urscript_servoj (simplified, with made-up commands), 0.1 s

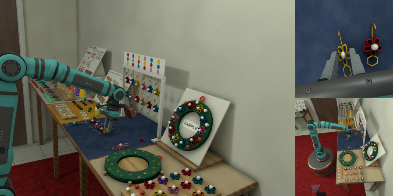R joints -5 5 108 4 79 -2, 633 63 41, -21 4 -98, -10 99 7, 26. Base. Camera 91 -1139 601, 54 80 -26, 84 -54 6
servoj([-0.0858, 0.0834, 1.8847, 0.0625, 1.3739, -0.0383])
rq_move(195)
set_base([0.000, 0.000, 0.0000])

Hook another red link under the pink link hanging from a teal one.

servoj([-0.0687, 0.0212, 1.9181, 0.1502, 1.2327, -0.1109])
rq_move(205)
set_base([0.000, 0.000, -0.0002])
